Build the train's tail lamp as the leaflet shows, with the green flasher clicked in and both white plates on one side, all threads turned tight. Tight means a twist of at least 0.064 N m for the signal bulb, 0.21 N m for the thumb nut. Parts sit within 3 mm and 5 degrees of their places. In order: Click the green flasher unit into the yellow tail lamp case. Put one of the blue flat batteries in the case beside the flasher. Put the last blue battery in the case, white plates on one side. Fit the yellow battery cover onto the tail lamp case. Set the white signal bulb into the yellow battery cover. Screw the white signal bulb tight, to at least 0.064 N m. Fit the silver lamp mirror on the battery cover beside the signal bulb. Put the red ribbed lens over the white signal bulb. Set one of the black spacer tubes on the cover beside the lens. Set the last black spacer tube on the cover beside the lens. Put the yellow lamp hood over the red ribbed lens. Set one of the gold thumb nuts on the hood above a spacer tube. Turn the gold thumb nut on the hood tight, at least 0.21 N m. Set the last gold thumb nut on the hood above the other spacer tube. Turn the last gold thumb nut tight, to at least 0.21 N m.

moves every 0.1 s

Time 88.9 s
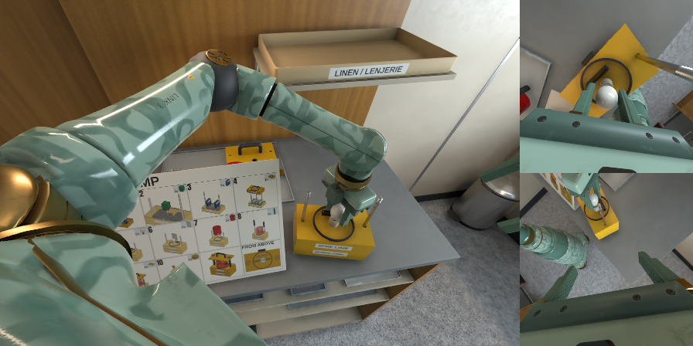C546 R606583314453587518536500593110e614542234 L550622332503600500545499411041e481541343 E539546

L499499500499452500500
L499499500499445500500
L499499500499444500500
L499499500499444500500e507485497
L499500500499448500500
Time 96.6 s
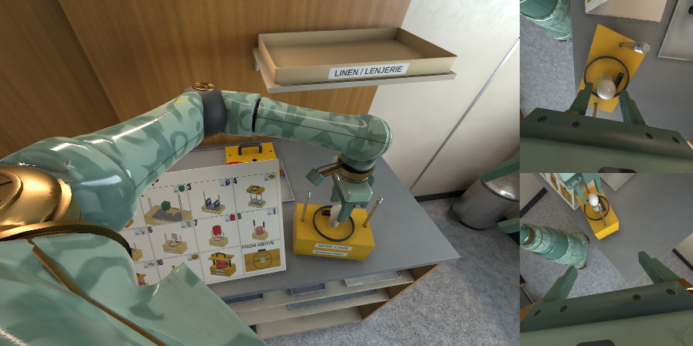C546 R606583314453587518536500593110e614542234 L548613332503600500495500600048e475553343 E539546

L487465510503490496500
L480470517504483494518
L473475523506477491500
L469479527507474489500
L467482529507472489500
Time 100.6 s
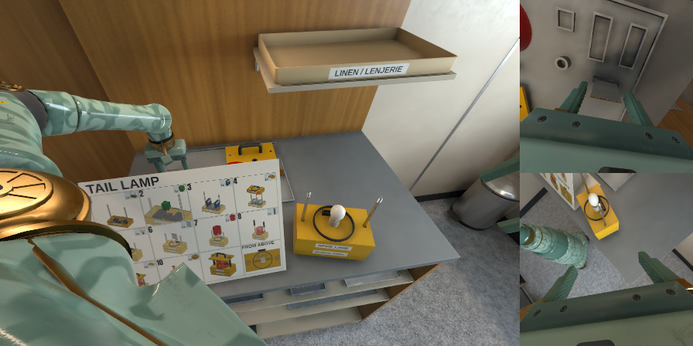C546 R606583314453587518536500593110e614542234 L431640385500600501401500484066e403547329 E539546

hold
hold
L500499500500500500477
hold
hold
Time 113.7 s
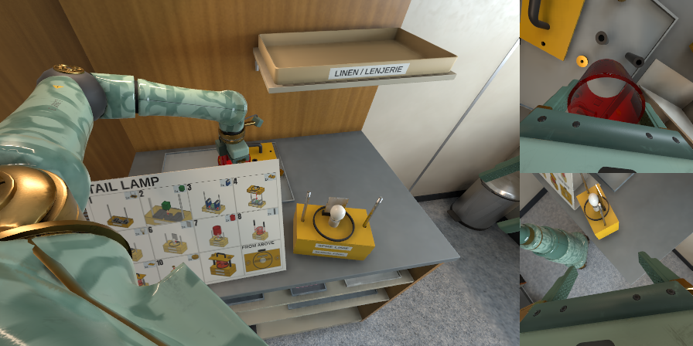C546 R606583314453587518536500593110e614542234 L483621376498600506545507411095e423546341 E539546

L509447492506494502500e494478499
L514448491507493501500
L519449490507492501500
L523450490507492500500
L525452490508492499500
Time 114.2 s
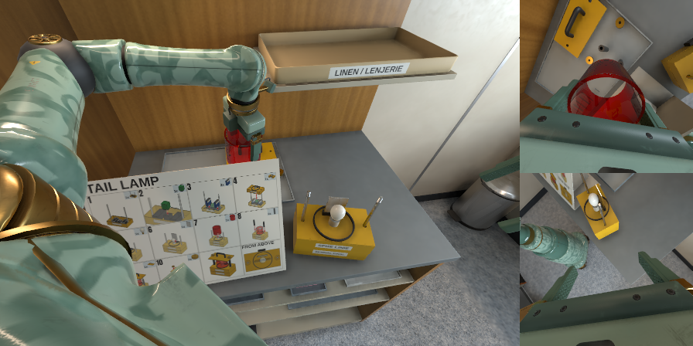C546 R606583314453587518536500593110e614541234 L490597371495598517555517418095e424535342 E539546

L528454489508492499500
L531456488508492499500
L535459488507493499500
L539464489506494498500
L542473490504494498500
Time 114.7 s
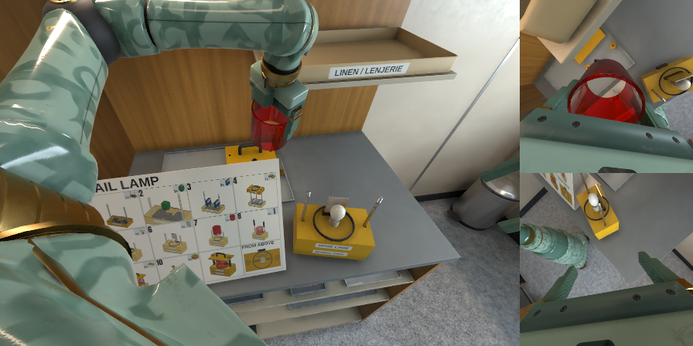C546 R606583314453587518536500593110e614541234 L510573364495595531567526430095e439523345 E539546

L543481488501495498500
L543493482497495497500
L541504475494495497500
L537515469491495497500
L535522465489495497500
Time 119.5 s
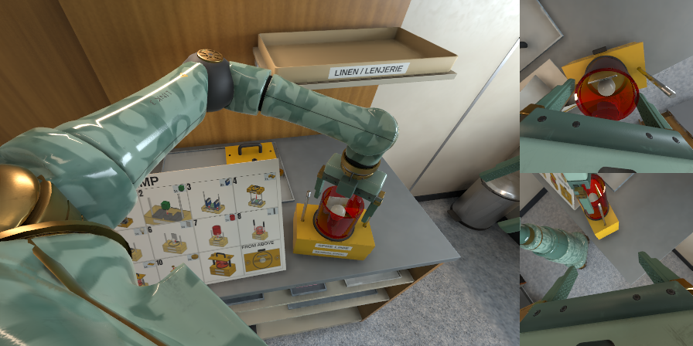C546 R606583314453587518536500593110e614541234 L549611332500600500581500442108e479540343 E539546

L498458501
L496463504500501499500
L488472512502503497500
L479481521503506496460
L470490529504508494460
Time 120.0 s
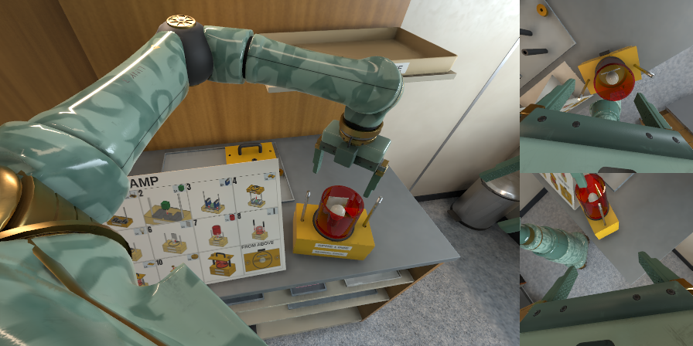C546 R606583314453587518536500593110e613541234 L544593337505600503578498438094e470530345 E539546

L464496535505509493460
L460502538506510492473
L460505537506511492500
L460508535506512492500
L459510533505512493500
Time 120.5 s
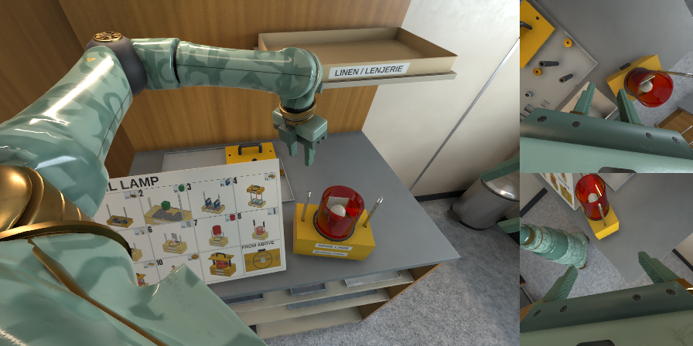C546 R606583314453587518536500593110e614541234 L524594357521597510564495423040e441537347 E539546

L457515530504512494500
L456519526503513495500
L458526520502513497500
L461533514502512498500
L469539508504509499500
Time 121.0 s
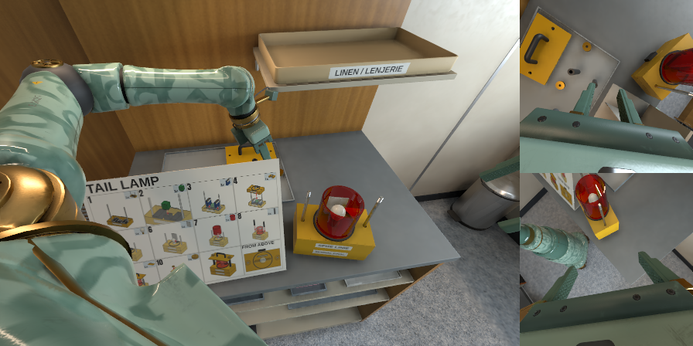C546 R606583314453587518536500593110e614541234 L502607370531595509545494411040e418544339 E539546

L477542503505504500500
L488537500504501500500
L498529500503500500500
L502518501
L502509500
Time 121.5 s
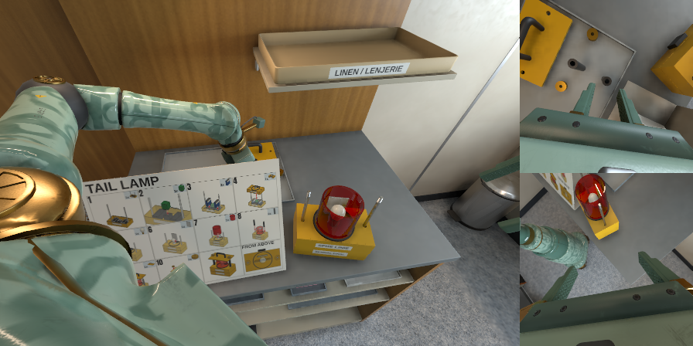C546 R606583314453587518536500593110e614541234 L496624371531594514541500409040e416549337 E539546

L501502500
hold
hold
L503510501
L506520503
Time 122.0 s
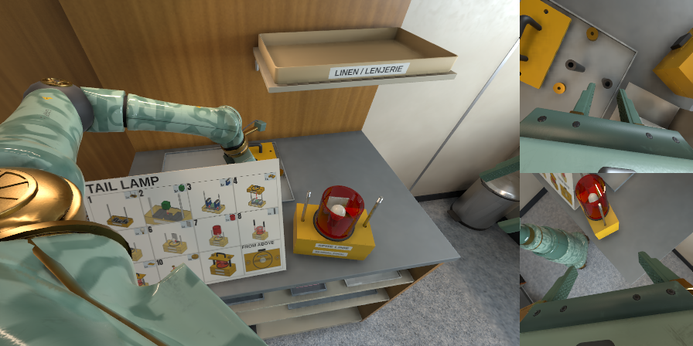C546 R606583314453587518536500593110e614541234 L498628372531594514541500409040e417550338 E539546

L508526504e515508506
L508525503501500500500
L506519502
L504513501
L502505501
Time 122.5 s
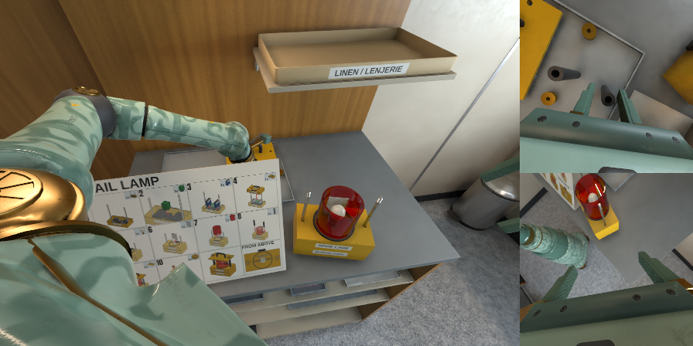C546 R606583314453587518536500593110e614541234 L501638374531594514541500409040e424554340 E539546

hold
hold
L500499500500500500472
hold
hold
hold
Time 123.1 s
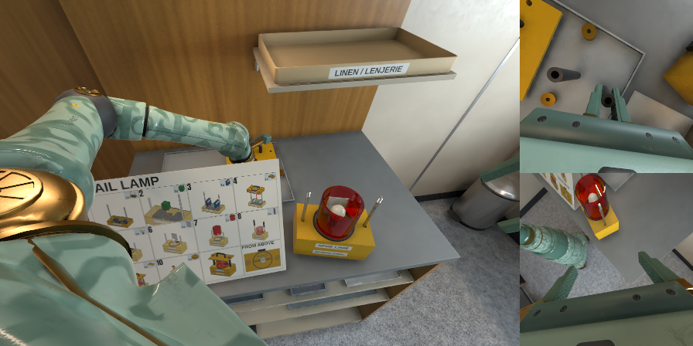C546 R606583314453587518536500593110e614541234 L501638374531594514541500409017e424555340 E539546

hold
hold
L499489499
L500477499
L501466499499500500500
L502459498497500499500
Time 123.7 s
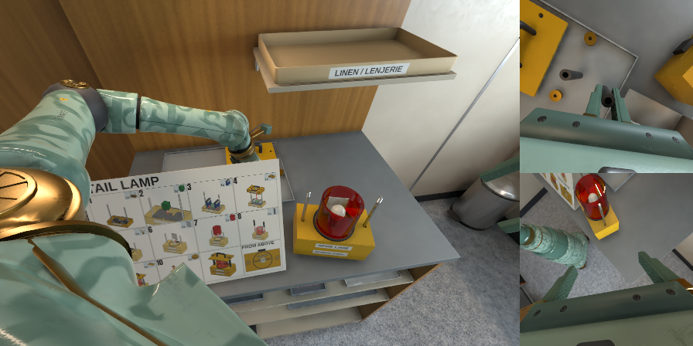C546 R606583314453587518536500593110e614541234 L501628373532594514541499409017e422551340 E539546

L505452497495500499500
L509449494493499498500
L514449489493496498500
L518453486494492498500
L525461482497487499500
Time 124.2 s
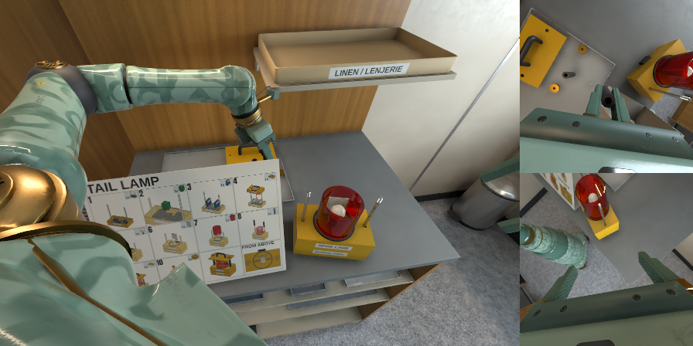C546 R606583314453587518536500593110e614541234 L508602368534594507549489414017e421544340 E539546

L530468480499483500500e519487509
L533475480500482501500e526486511
L533480480500482501500
L532483480501482501500
L532484481501481501500
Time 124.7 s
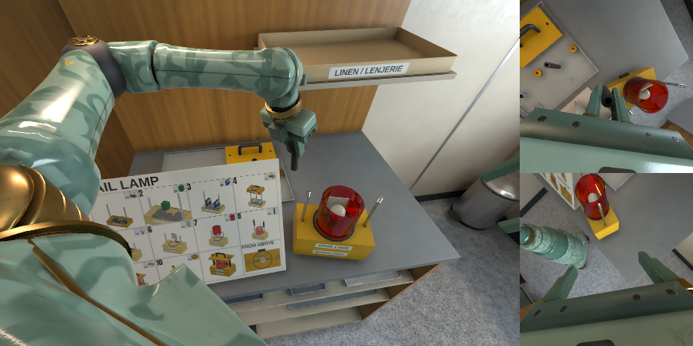C546 R606583314453587518536500593110e614541234 L525590357528594518575490434017e435537345 E539546

L533485481501481502500
L533485481501481502500
L532485481501481502500
L532486481501481502500
L532487480502481502500
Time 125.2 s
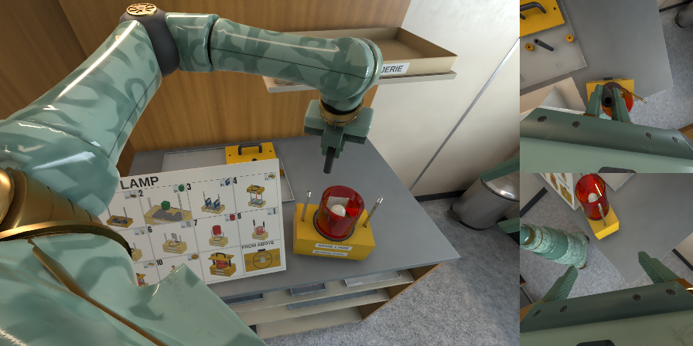C546 R606583314453587518536500593110e614541234 L541584348518595527592494461017e460527347 E539546

L532487480502481501500
L533487481501482501500
L532488481501482501500
L532490480502481502500
L531493480502482502500
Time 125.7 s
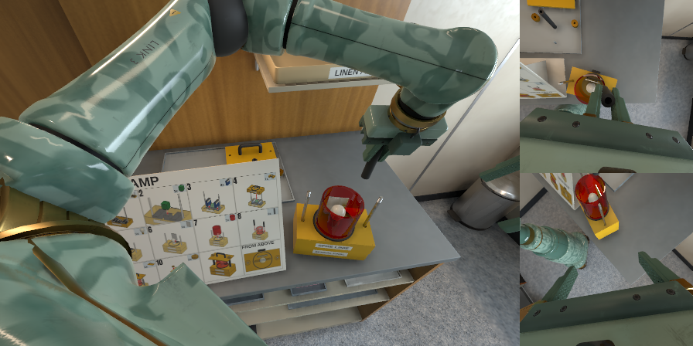C546 R606583314453587518536500593110e614541234 L560577337502594533600499498017e487517337 E539546

L528500482501484501500
L523507486501487500500
L514515491501492500500
L506519496500496500500
L501515498
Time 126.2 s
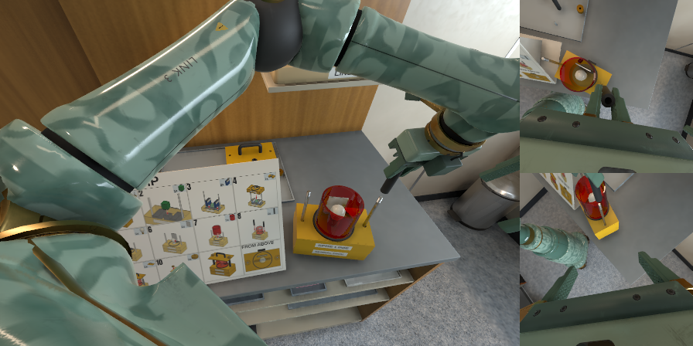C546 R606583314453587518536500593110e614541234 L569584331494594534599500516017e502518327 E539546

L500508499
L499503500
hold
hold
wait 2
L500501499
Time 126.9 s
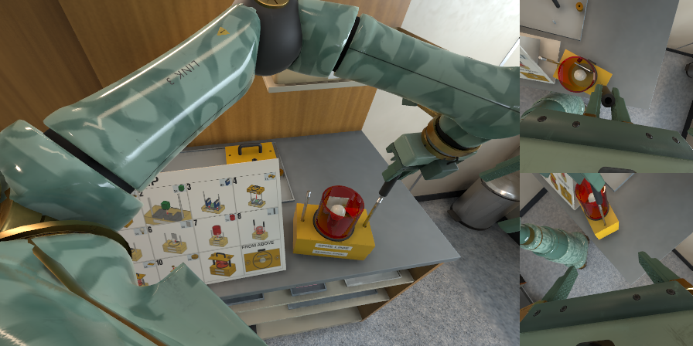C546 R606583314453587518536500593110e614541234 L569585331495594534599500515017e502519328 E539546

L499502498499500500500
L499504498
L499504499
L499504499
L499504499
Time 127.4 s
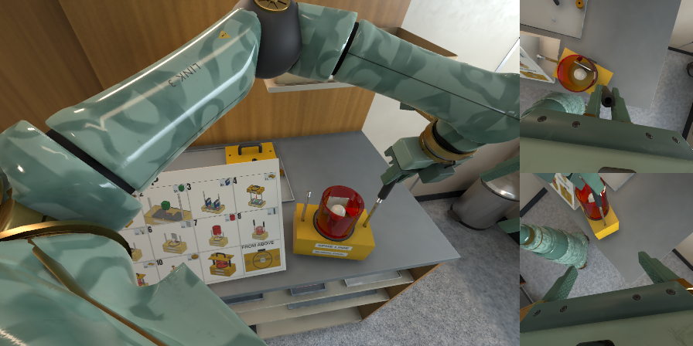C546 R606583314453587518536500593110e614541234 L569587331495594533599500515017e502520328 E539546

L500505500
L500505500
L500504500
L499504499
L499504499
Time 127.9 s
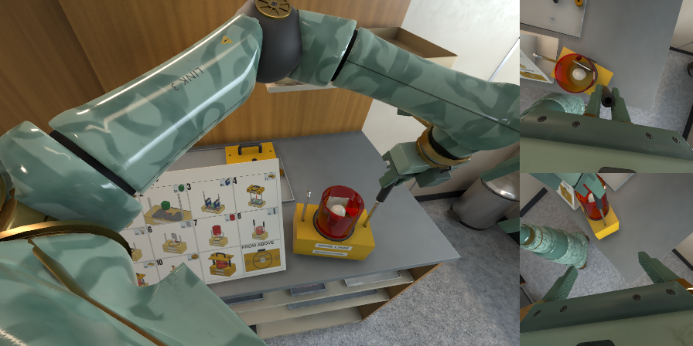C546 R606583314453587518536500593110e614541234 L569590331495594533599500515017e503522328 E539546

L499505500
L500505500
L500504500
L500504499
L499504499
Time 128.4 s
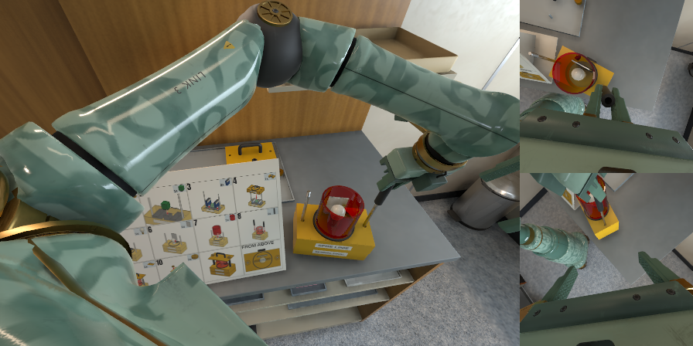C546 R606583314453587518536500593110e614541234 L569593331495594533599500515017e503524328 E539546

L499503499
hold
L500500500
hold
hold
L499509499
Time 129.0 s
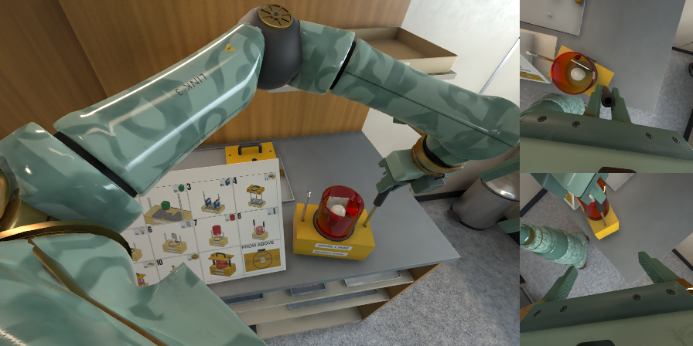C546 R606583314453587518536500593110e614541234 L569594331495594533599500515017e503524328 E539546

L499520499
L500531500
L500538500
L499538499
L499532499
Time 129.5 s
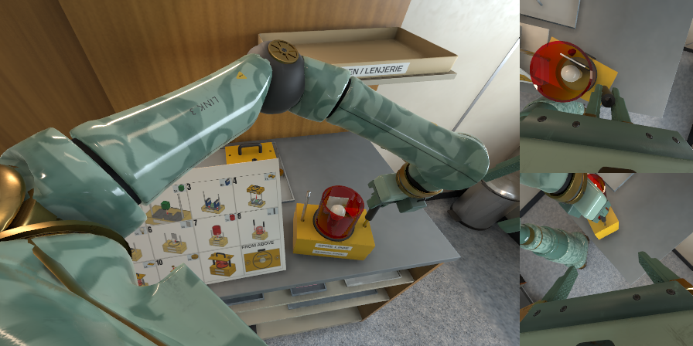C546 R606583314453587518536500593110e614541234 L569610331494594533599500515017e505534328 E539546

L499523499
L500515500
L500507500
L499502499500500499513
L499500499
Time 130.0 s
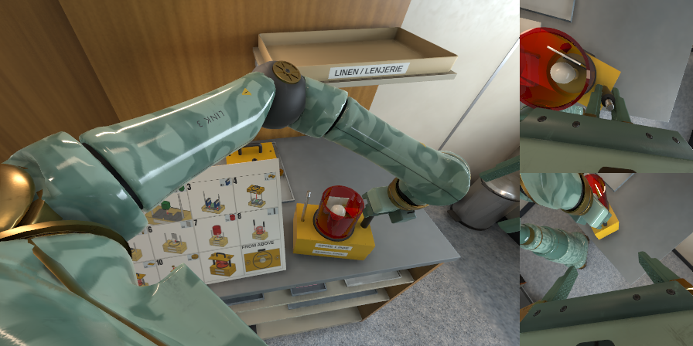C546 R606583314453587518536500593110e614541234 L569618331495594533599499515017e506539328 E539546

hold
hold
hold
hold
hold
hold
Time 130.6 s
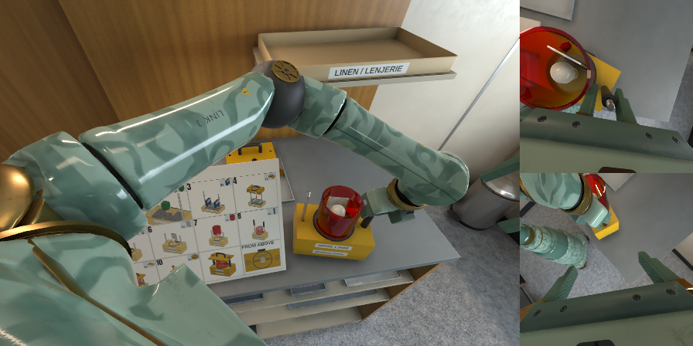C546 R606583314453587518536500593110e614541234 L569618331496594533599499515030e505539328 E539546

L500488496
L501475492
L501466489500501500500
L500464489
L495466495499502499500
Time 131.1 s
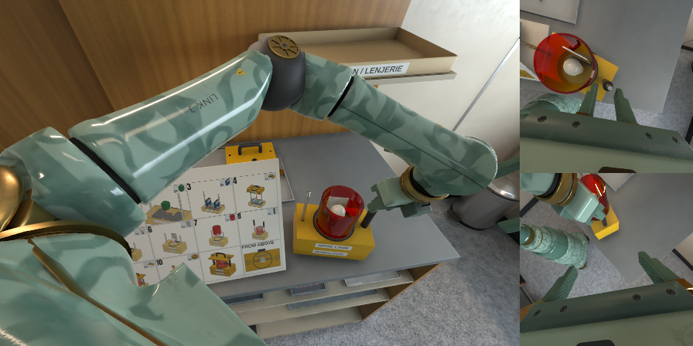C546 R606583314453587518536500593110e614541234 L569605327496594533599499515030e505531328 E539546

L489472504499504498510
L478480514498507497500
L470485522497509496500
L463491528497510496500
L460496530497510496500
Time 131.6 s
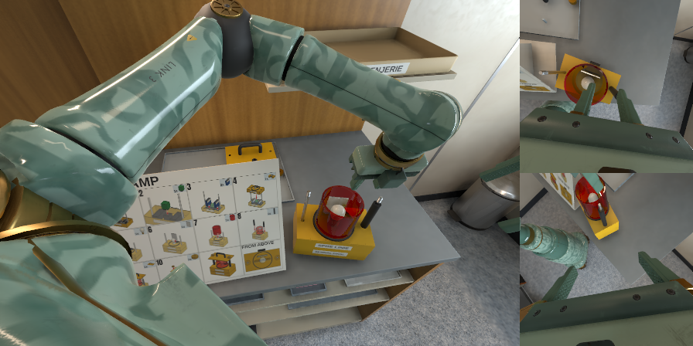C546 R606583314453587518536500593110e614541234 L557595336507595529600493501040e486525339 E539546

L460499530497510496500
L459500530497510497500
L459501530497509497500
L459502530498509496500
L458504529498509496500
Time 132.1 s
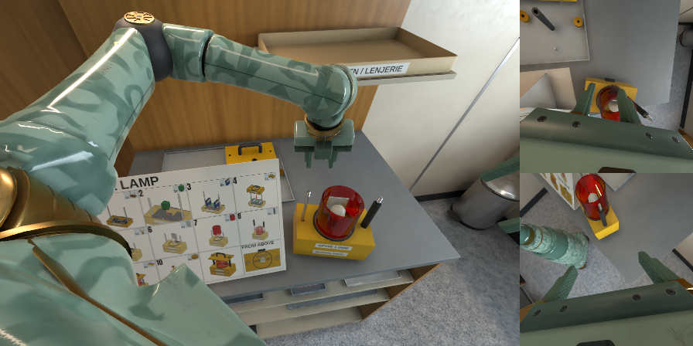C546 R606583314453587518536500593110e614541234 L535595352519596522597485484040e454531347 E539546

L457505527498508496500
L456506526498508496500
L456507526498508496500
L457510526498508497500
L459513527499507498500
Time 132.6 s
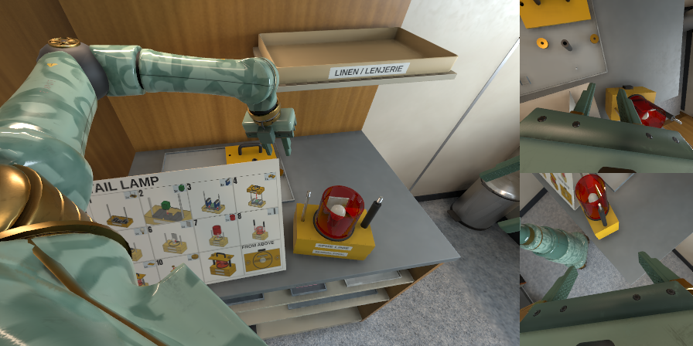C546 R606583314453587518536500593110e614541234 L512599367529595515592477470040e426538343 E539546

L463517531500507501500
L467522534501506504500
L475527531505504507500
L481531525509501508500
L490532516512498509500
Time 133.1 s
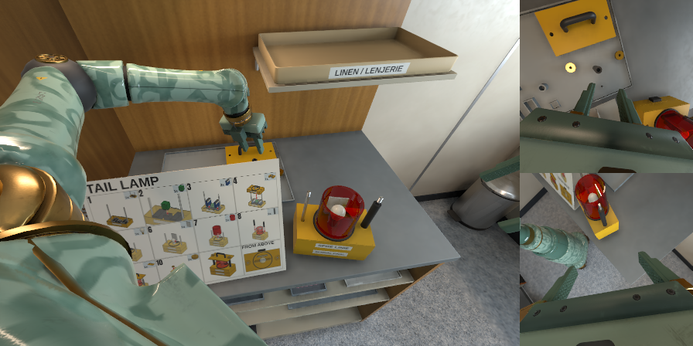C546 R606583314453587518536500593110e614541234 L496612383523596518591486461040e421542340 E539546

L496531508513496509500
L501527504509497506500
L503521504505498503500
L502512503
L501505500
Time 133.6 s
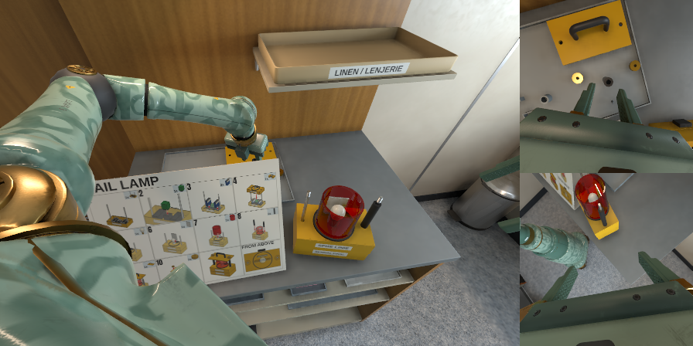C546 R606583314453587518536500593110e614541234 L495624387512594532593500464040e427547342 E539546

L500501499
hold
hold
L502509503e506501502
L503520506e511506503
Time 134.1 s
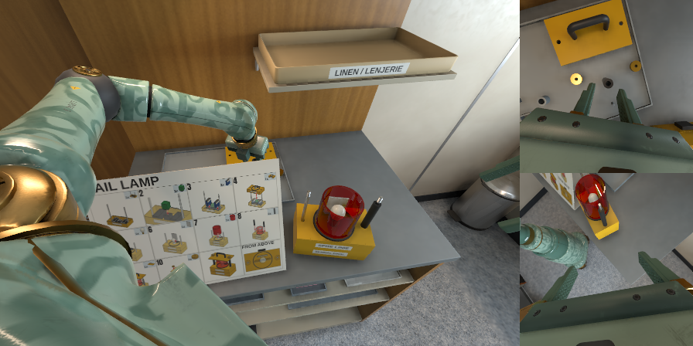C546 R606583314453587518536500593110e614541234 L496628388513594532593500464040e428547343 E539546

L504526508e514510503
L503525508
L502519507
L501512504
L501505502
